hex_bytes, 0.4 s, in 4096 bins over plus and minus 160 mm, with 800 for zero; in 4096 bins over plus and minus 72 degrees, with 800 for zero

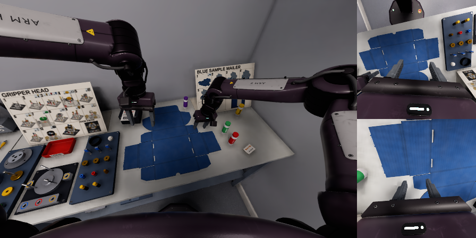R 123 552 421, -16 99 3, -97 -15 -20, 50. L -140 359 294, -1 99 -16, -100 0 6, 70. Base. Head 0 49. Camera 619, 0 76 66, 100 0 0

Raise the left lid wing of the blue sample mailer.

7568458F784885D8088BF95B88DCF78637BD79A8B3800800800800800
